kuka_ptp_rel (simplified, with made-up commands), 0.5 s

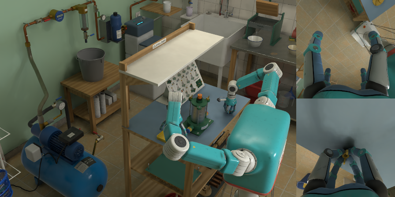R joints 54 107 -87 107 -82 52 -67, 310 -574 12, 1 0 -100, -22 -97 0, 11, tips 0 -12 123, 13 0 122, 0 12 123, -12 0 122. L joints 105 59 -67 102 -66 102 -20, 416 179 312, 0 0 -100, 0 -100 0, 126, tips 0 73 123, 73 0 123, 0 -73 123, -73 0 123. Torso joints 398. Base. Camera -155 1532 1486, 39 -74 -55, -88 -47 0

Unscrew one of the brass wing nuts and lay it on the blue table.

R: PTP_REL {A1 0.12, A2 0.20, A3 0.15, A4 0.28, A5 -0.02, A6 0.24, A7 0.16}
R: GRIP(17.0)
R: SET_thumb({thumb_x 0.0, thumb_y -15.3, thumb_z 6.3})
R: SET_index({index_x 16.8, index_y 1.0, index_z 7.5})
R: SET_middle({middle_x -2.0, middle_y 19.7, middle_z 9.4})
R: SET_ring({ring_x -16.8, ring_y 1.0, ring_z 7.3})
L: PTP_REL {A1 -0.02, A2 0.05, A3 0.01, A4 0.03, A5 0.00, A6 -0.01, A7 -0.02}
